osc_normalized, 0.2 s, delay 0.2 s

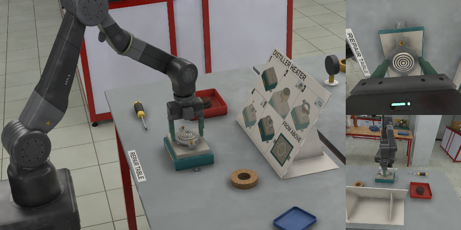R 563 77 80, 0 0 -100, 100 -1 0, 84. Base. Camera 162 -1527 1007, 19 87 -46, 96 -25 -7

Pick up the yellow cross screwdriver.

[0.001, 0.001, 0.010, 0.000, 0.000, 0.000, -0.86, 0.000, 0.000, 0.000]
